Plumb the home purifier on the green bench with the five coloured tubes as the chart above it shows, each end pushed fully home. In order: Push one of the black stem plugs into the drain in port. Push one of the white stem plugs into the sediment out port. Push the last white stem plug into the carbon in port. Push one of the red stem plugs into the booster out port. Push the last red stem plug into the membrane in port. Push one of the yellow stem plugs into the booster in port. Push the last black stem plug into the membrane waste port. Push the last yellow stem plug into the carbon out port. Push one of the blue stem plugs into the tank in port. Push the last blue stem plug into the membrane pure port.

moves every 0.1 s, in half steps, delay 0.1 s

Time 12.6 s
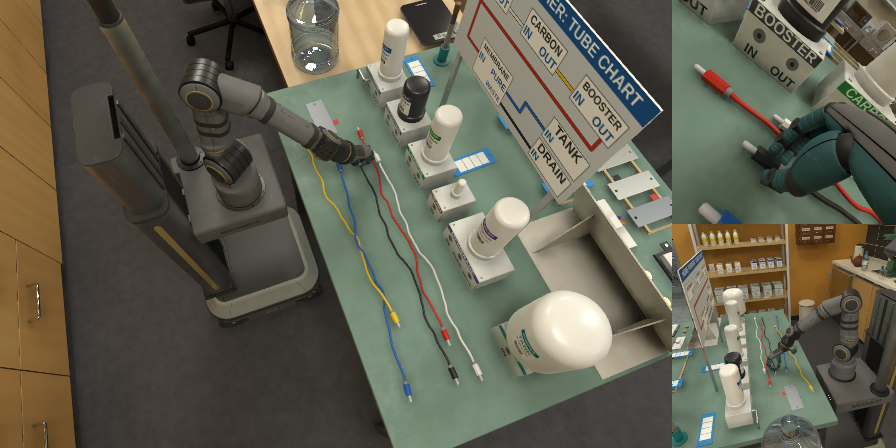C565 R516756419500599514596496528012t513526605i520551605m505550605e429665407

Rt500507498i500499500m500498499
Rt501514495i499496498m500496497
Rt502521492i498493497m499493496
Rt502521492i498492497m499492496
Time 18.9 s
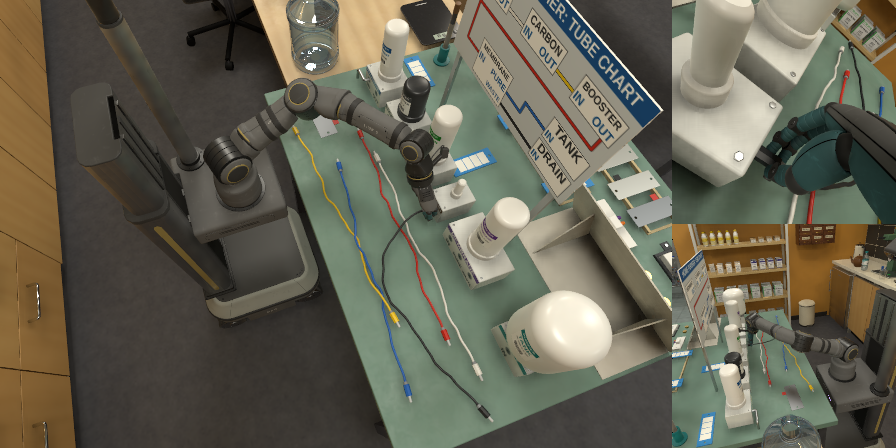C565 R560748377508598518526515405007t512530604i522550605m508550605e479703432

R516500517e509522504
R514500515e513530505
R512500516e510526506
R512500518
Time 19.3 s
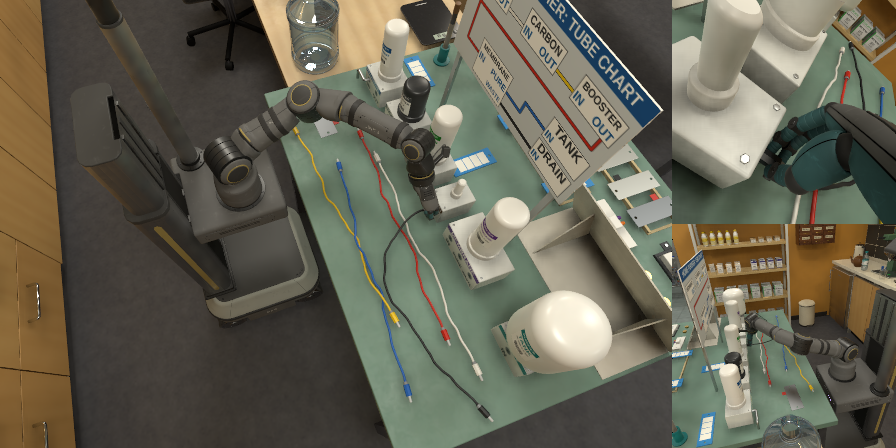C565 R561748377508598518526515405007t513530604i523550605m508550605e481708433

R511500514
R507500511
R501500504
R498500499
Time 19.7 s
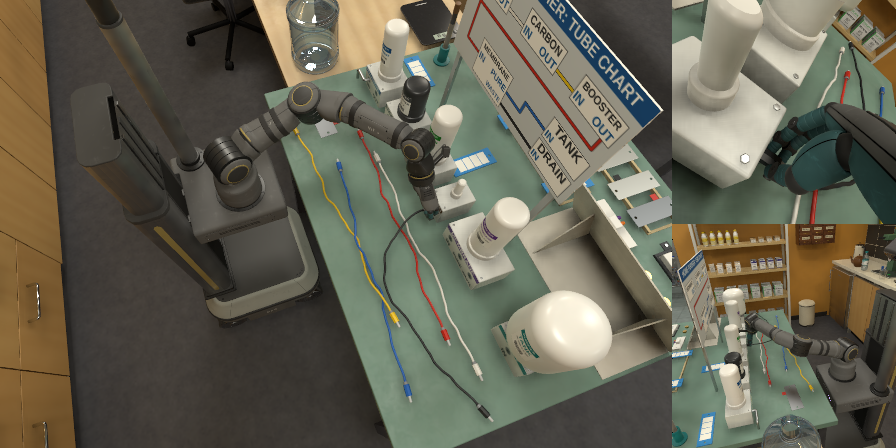C565 R561748377508598518526515405007t513530604i523550605m508550605e481708434

R495500497
hold
hold
hold
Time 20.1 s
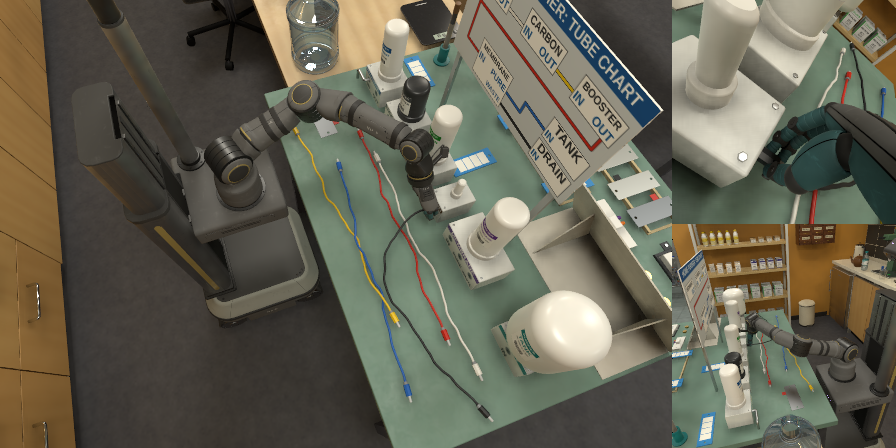C565 R561748377508598518527515405007t514530604i523550605m508549605e480708434

hold
Rt502526488i495487495m496487493
Rt500507497i497498499m498497498
Rt499493500i498506500m498507500
R498500499t499490500i500507500m500508500
Rt499490500i499506500m499508500
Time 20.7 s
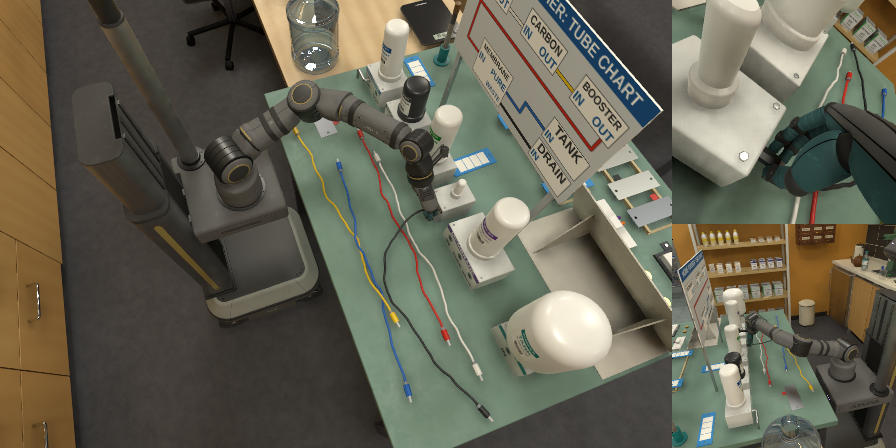C565 R561748377508598518527515405017t513526604i521555605m506555605e480707434

Rt499494500i499503500m500504500
Rt500499500m500501500
Rm500499500
hold
R500498498
R497490497
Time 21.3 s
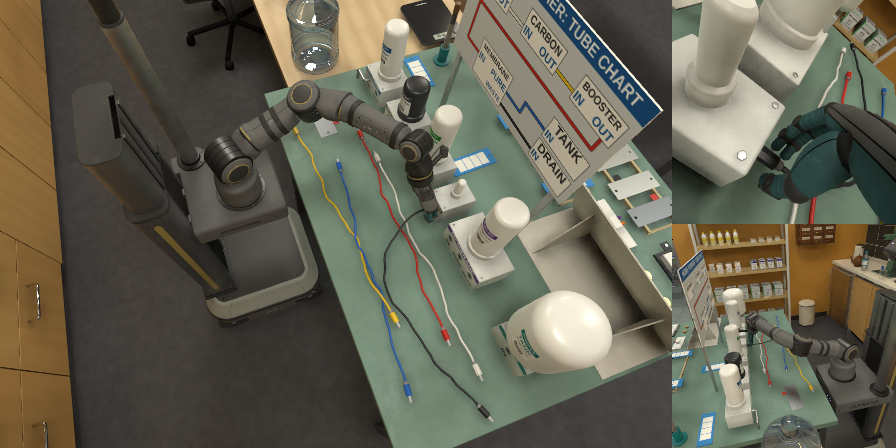C565 R560748377508598518527515405024t513521604i520558605m505558605e480707434

R494478493i500499500
R486460491500498500500
R477446489500494500500
R467448501498484500500
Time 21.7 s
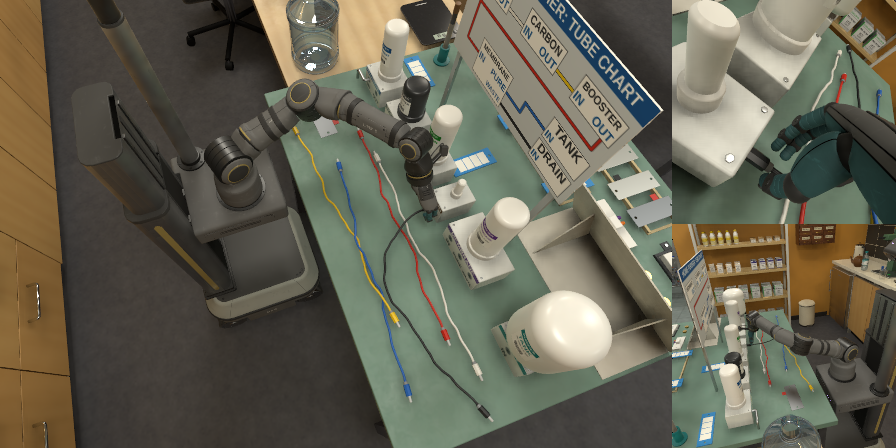C565 R558742376508598518528515405024t513521604i520557605m505558605e479705433

R461458517498472499500
R454476541495454497500
R448488559493438497500
R445496572493428496500e409444550
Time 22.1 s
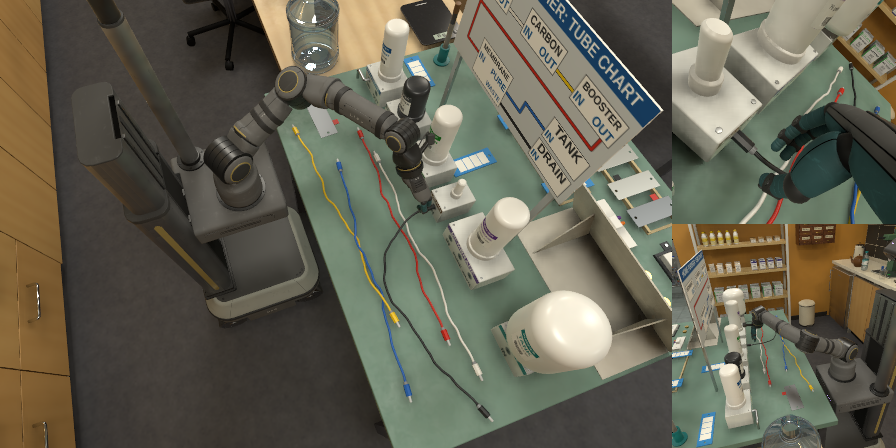C565 R551737381506598517550512414024t513521604i520557605m505558605e470697440

R444502579493424496500
R445502581494422493500
R447502582494420493500
R450502584494420493500
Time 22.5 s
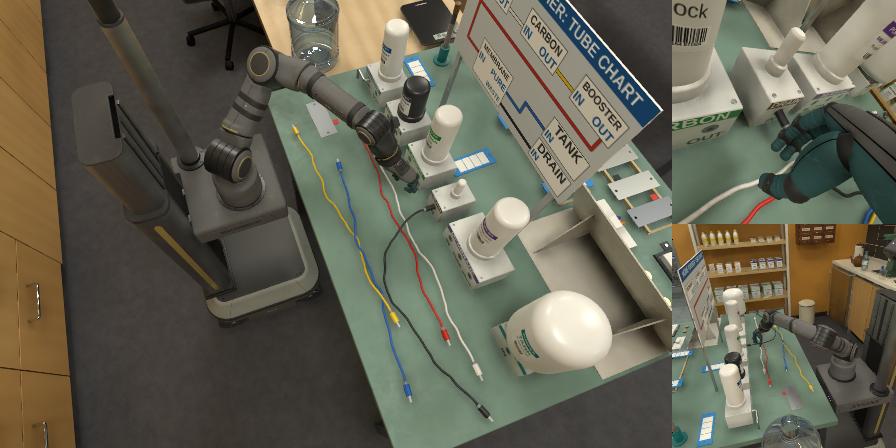C565 R542737395503599515583506444024t513521604i520557605m505558605e453686444

R452502585496420493500e411440469
R454502585498422492500
R458502584500422492500
R465506578500428492500
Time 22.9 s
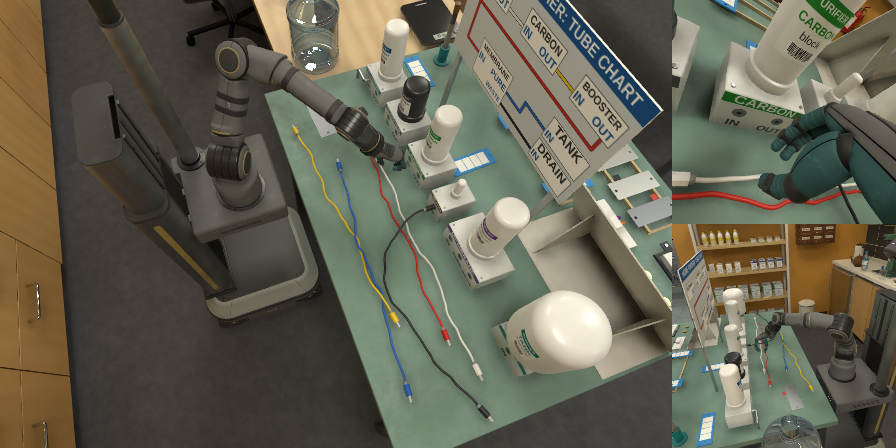C565 R533737409501599513599501487024t513521604i520557605m505558605e438676438

R471512570500434492500e467464446
R482524555501450494500
R491530539501466496500
R501530522502482500500
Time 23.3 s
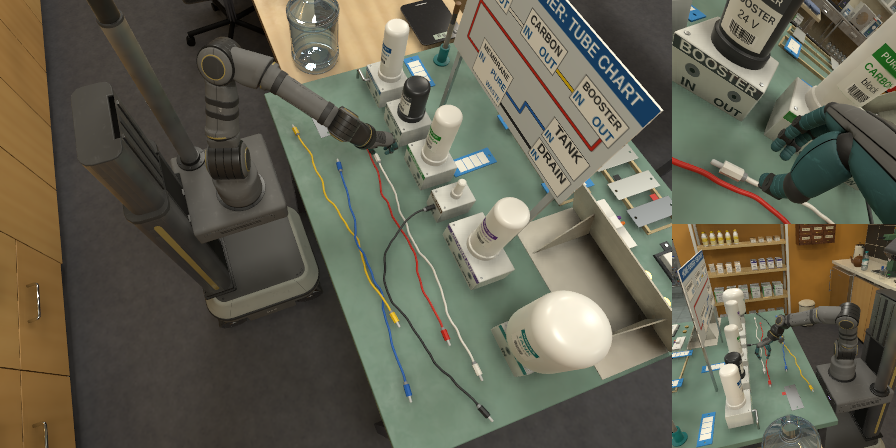C565 R529741420501599514598496519024t513521604i520557605m505558605e434671430

R506522509
R507512503
hold
hold
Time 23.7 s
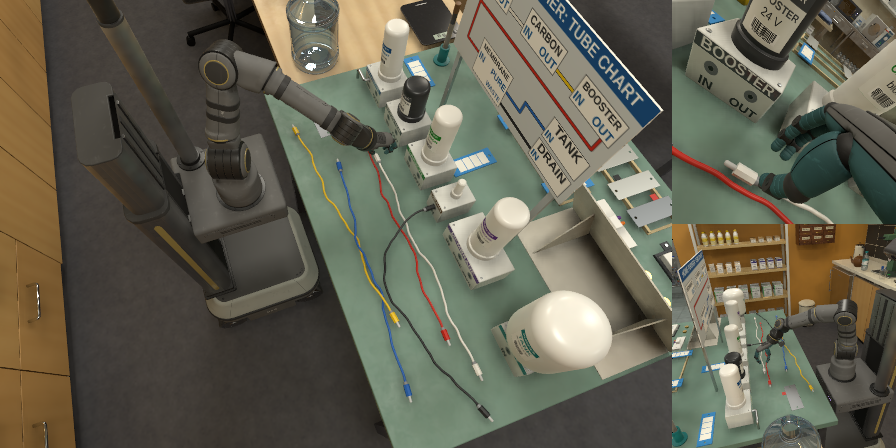C565 R530744421500599514597497523024t513521604i520557605m505558605e436670427

hold
R501502512
R502506524500496500500
R503516549500494500500
R504526563500490500500
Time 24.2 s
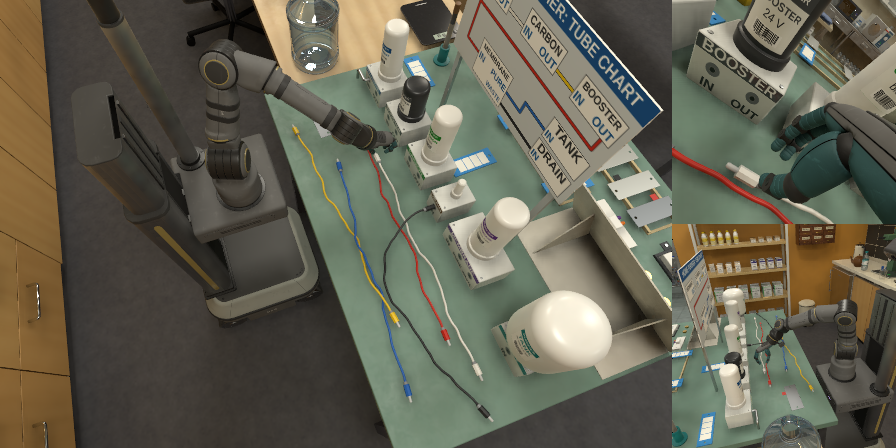C565 R530744424500599514597497524024t513521604i520557605m505558605e436670428

R504538563500492500500e511508514
R503548549500494500500e517510512
R502548526
R503540512
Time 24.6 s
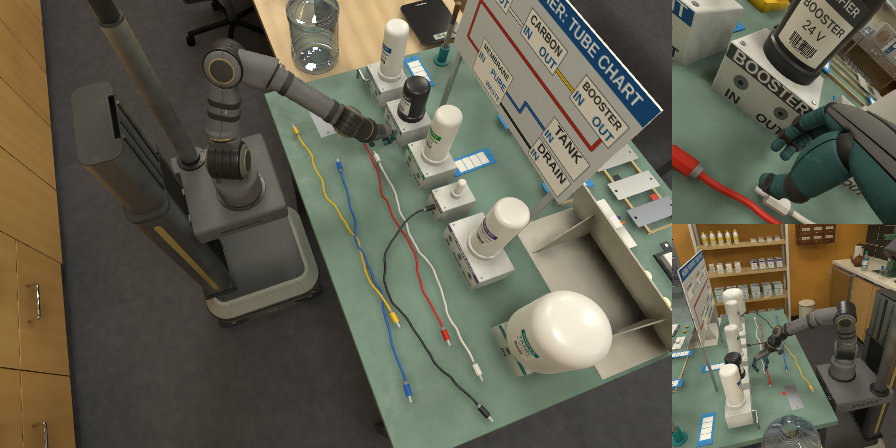C565 R531751433499599514596497528024t513521604i520557605m505558605e438672430

R500526502
R498514499
R488506494
R479502490
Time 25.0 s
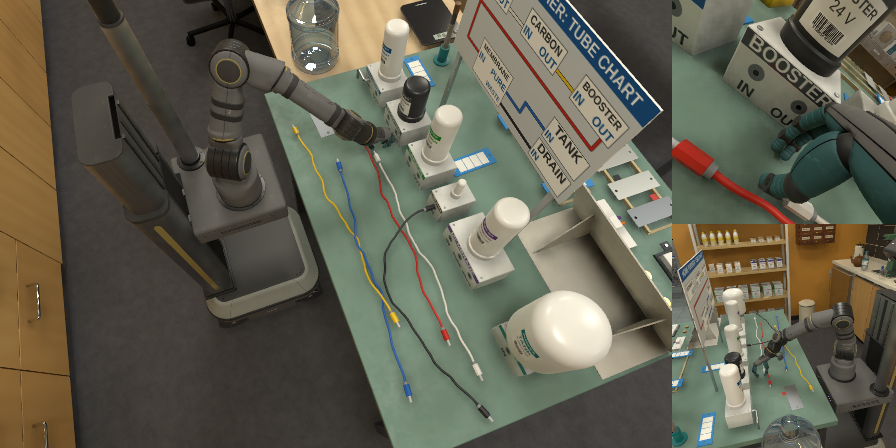C565 R530755434499599514596497528024t513521604i520557605m505558605e439672430

R478500487
R482500484500498500500
R495500477
R505500468
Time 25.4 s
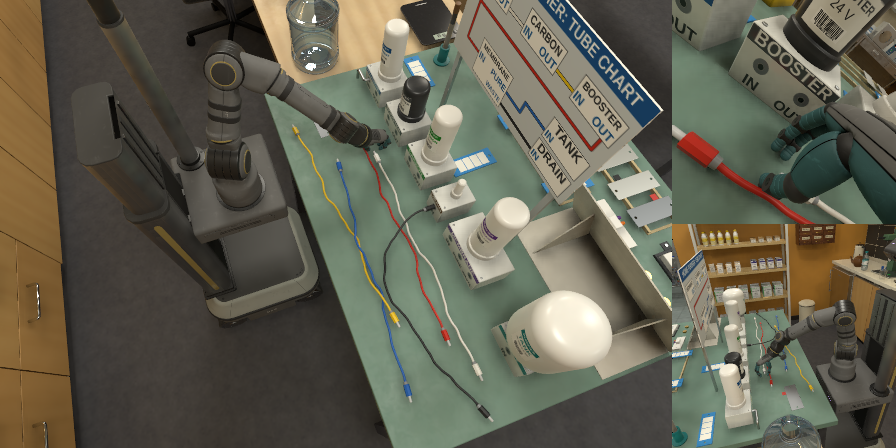C565 R527755432500599514596496529024t513521604i520557605m505558605e437670426

R513500458
R516500455
R515502460
R513502466
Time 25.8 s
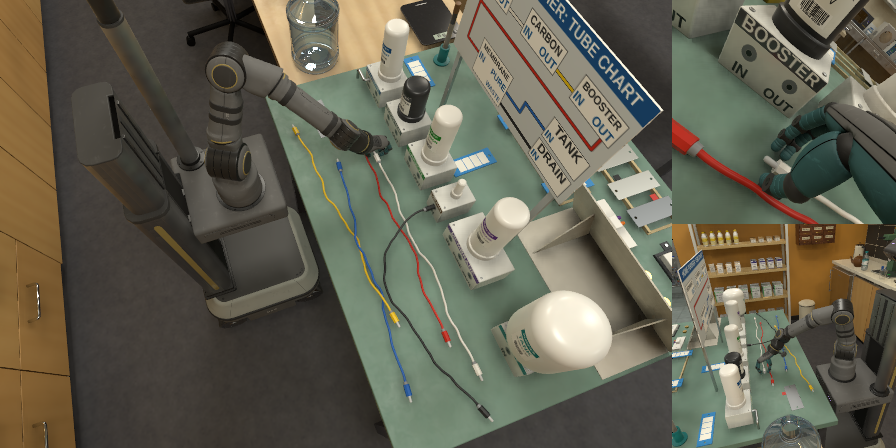C565 R529756425499599514596496529024t513521604i520557605m505558605e441670425

R509502477
R507502486
hold
R501500498
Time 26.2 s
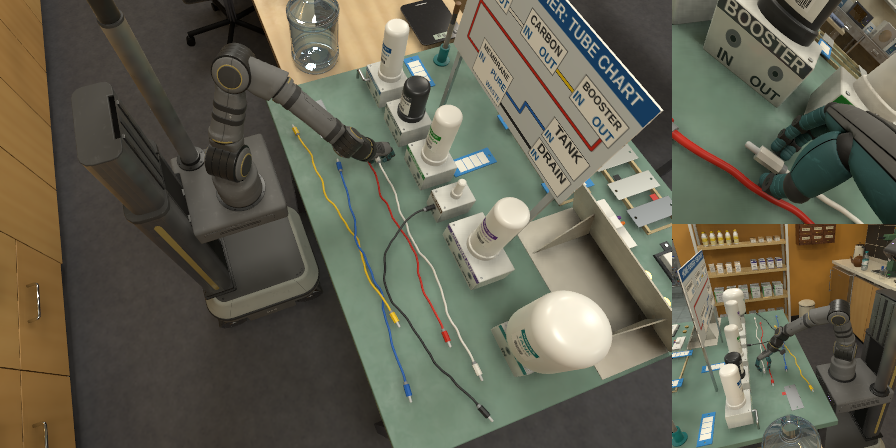C565 R530756422499599514596496529024t513521604i520557605m505557605e443671425

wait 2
Rt500502500i500498500m500497500
Ri500499500m500499500
Rt501507499i500497500m500496499
R502502500t501514496i499493498m500493497
Rt501517495i499491498m499491497
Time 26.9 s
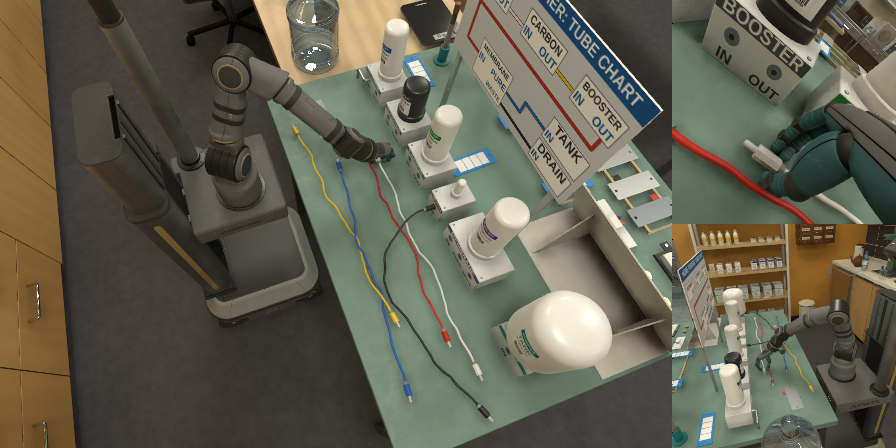C565 R530756421499599514596496529017t513525604i520555605m505555605e443671425

Ri499493498
Rt500504499i500497499m500498500
Rt500505499i500496499m500497500
Rt501511496i499494498m500495498
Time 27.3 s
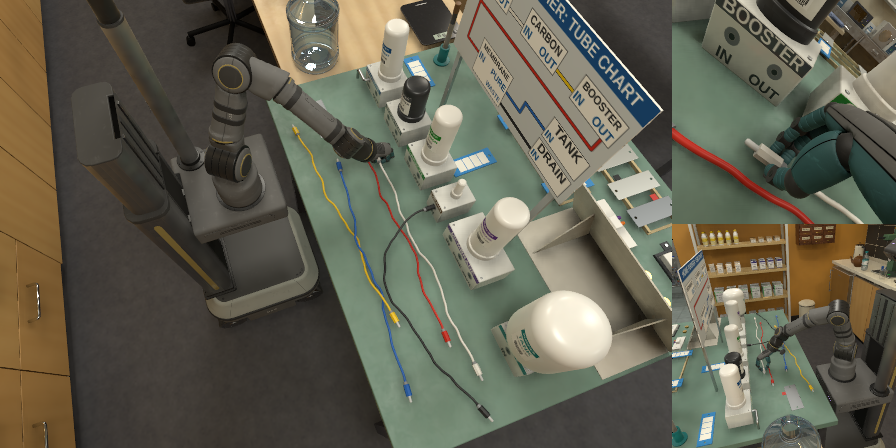C565 R530756422499599514596496529010t513529603i520552605m505552604e443671425

Rt501512496i499493498
Rt501514495i499492498m500493497
hold
hold
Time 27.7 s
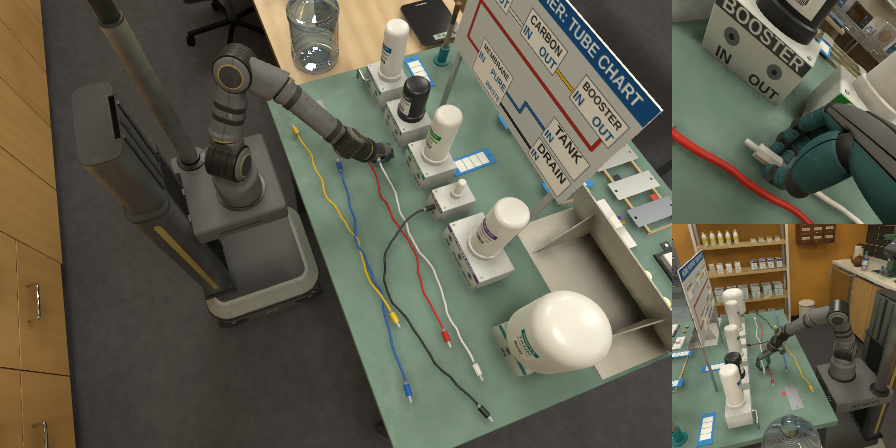C565 R530756421499599514596496529009t513530603i520552605m505551604e443671425

hold
R500496500t502518493i498490497m499491497
R500490500t502519492m499491496
R498480500500502500500i498489496m499490496
R497472505500506500500t502520492i499488496
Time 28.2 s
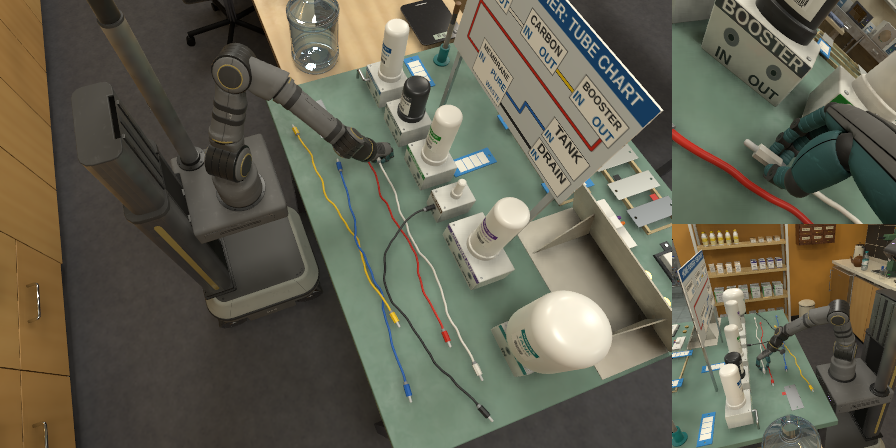C565 R530755421499599514596497529008t513530603i519552605m505550604e442671425

R493470514500516500500
R486476528500528500500
R475482545502544500500m500489495
R467484561501556498500
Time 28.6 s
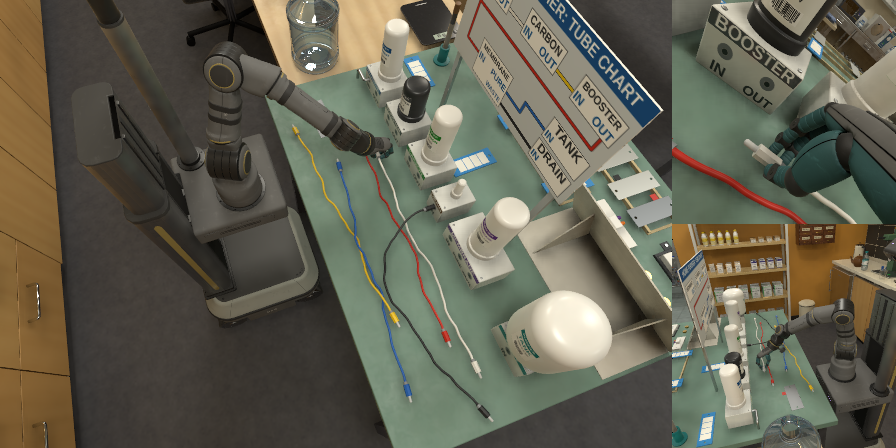C565 R529751424501599514598497519008t513530603i520551605m505550605e434671429

R463482570501566496500
R460482575501572494500
R460484577501574496500e399658642
R458488577501574496500e416668614
